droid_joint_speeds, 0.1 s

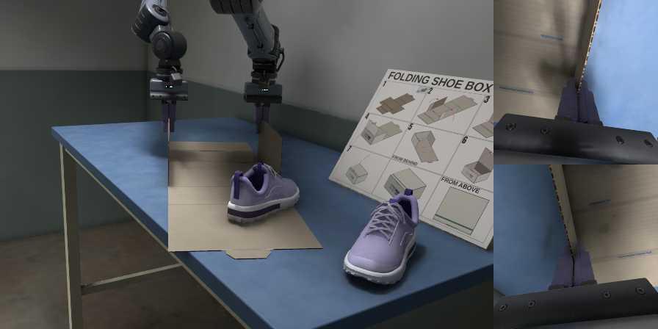R joints 1 1 -73 76 -7 -76 -16, 149 109 83, 0 0 -100, -100 -10 0, 6. L joints -39 24 -69 95 46 -49 126, -96 84 84, 0 0 -100, -99 -11 0, 5. Torso joints 709. Base. Camera 30 -1165 328, 7 96 -26, 100 -5 5

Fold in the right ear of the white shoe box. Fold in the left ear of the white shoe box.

[0.00, 0.00, 0.00, 0.00, 0.00, 0.00, 0.00, 1.00, 0.00, 0.00, 0.00, 0.00, 0.00, 0.00, 0.00, 1.00, 0.000, 0.000, 0.000, 0.00]
